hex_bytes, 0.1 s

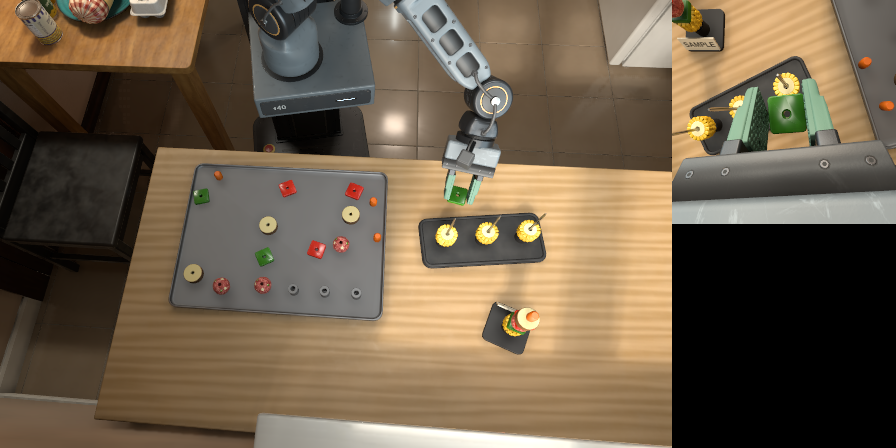R 210 832 372, -18 71 -68, -97 0 25, 34. Camera 1865, -3 94 35, 100 4 0

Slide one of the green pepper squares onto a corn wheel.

8236A17E08697FC788B3E
